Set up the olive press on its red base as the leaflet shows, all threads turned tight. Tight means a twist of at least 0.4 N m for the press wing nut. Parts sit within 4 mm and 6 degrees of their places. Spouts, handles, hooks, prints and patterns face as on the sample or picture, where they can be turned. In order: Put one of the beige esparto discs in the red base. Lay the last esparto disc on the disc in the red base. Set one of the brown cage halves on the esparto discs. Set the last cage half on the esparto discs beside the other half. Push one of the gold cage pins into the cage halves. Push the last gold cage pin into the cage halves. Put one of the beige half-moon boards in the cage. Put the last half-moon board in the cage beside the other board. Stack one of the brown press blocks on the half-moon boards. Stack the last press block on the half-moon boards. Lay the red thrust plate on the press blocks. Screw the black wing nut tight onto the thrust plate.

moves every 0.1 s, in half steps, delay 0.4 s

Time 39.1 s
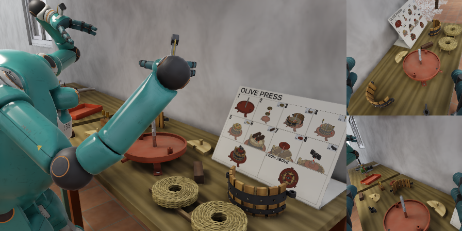C517 R496530467492508599599514506126t500425646i512574647m488574647e445574396 L405511574583550476460525412126t500575645i512426647m488426647e366534638

hold
hold
hold
E495505
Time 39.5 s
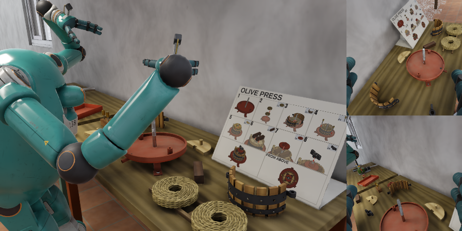C517 R498530472494508599599514505126t500425646i512574647m488574647e446574402 L409511580583550475458525413126t500575645i512426647m488426647e371534646

E477524
E455549
E441563
E449555
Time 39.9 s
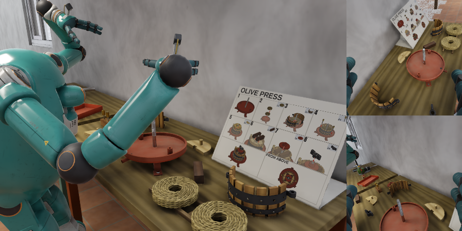C517 R498530471494508600599514505126t500425646i512574647m488574647e446574403 L409511580583550475458525413126t500575645i512426647m488426647e372534646

hold
hold
hold
hold
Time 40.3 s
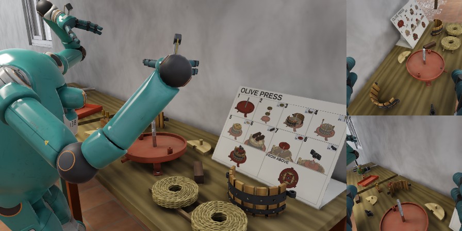C517 R498530472494508599599514505126t500425646i512574647m488574647e446574403 L409511580583550475458525413126t500575645i512426647m488426647e372534646

hold
hold
hold
R499512496492502506500t500508500i500492500m500492500
R496526491486504513500t500512500i500488500m500488500
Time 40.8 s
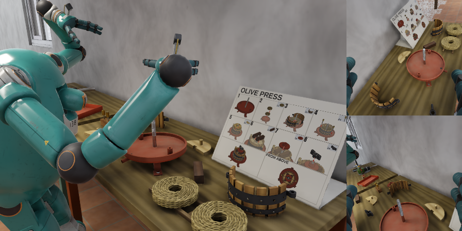C517 R498529472494508599599514505126t500425646i512574647m488574647e446574403 L409511580583550475458525413126t500575645i512426647m488426647e372534646

R493538486479508517500t500511500i500489500m500489500
R492544483474510520500t500509499i500490499m500490499
R492548483473510522500t500507500i500489500m500489500
R492550483473512522500t500506500i500489500m500489500
R492550483473516522500t500506500i500488500m500488500
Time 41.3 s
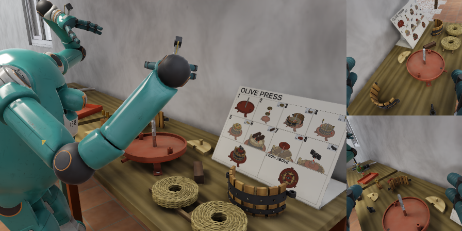C517 R498533470496514599598520502113t500434646i512564647m488564647e445573401 L409511580583550475458525413126t500575645i512426647m488426647e372534646

R492548483473516522500t500507500i500489500m500489500
R492550483474518520500t500507500i500496500m500496500
R492550483474520520500t500508500i500496500m500496500
R492550483474520518500t500509500
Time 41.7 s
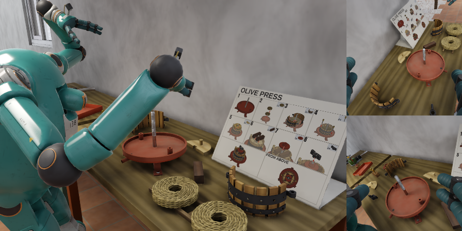C517 R496544466501534594593534487091t500443646i512551647m488551647e440570393 L409511580583550475458525413126t500575645i512426647m488426647e372534646

R494550484474522518500t500501500i500496500m500496500
R494550484475524516500t500512499i500486499m500486499
R492550483477524517500t500502500i500499500m500499500
R492552483477526515500t500510499i500495499m500495499
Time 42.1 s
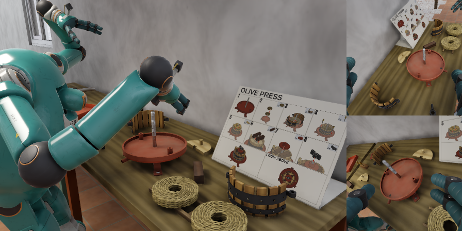C517 R495556462507552585584544467075t500452646i512544647m488544647e434567387 L409511580583550475458525413126t500575645i512426647m488426647e372534646

R492550483478526513500t500497500i500506500m500506500
R492550483478528513500t500497500
R492552483478528511500
R492552485479530509500
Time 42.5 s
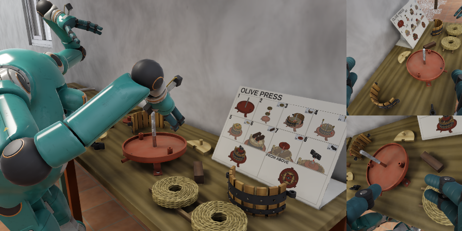C517 R493569458515569571568545442060t500460646i512537647m488537647e428561380 L409511580583550475458525413126t500575645i512426647m488426647e372534646

R492552485481532509500
R492550485481532507500
R492552483482532505500
R492552483482532504500e494504498
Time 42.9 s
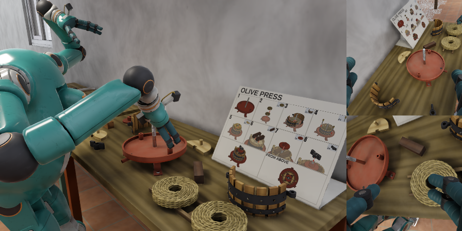C517 R492579454522579557552540425067t500457646i512541646m488541646e424558378 L409511580583550475458525413126t500575645i512426647m488426647e372534646

R492552483483532502500
R492554485483534502500
R492554485484534500500
R493552486484534498500
